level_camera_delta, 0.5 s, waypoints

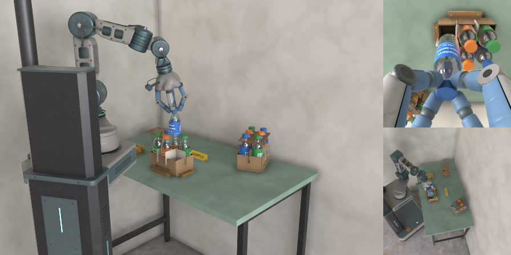R -74 407 1615, 19 96 18, -3 -18 98, 22, tips 0 -21 157, 20 0 157, 0 20 157, -22 0 157. Base. Camera 696, 0 29 96, 100 1 0

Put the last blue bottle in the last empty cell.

R501569500500499499485t500514493i482501491m502477487r522500488 B500500500
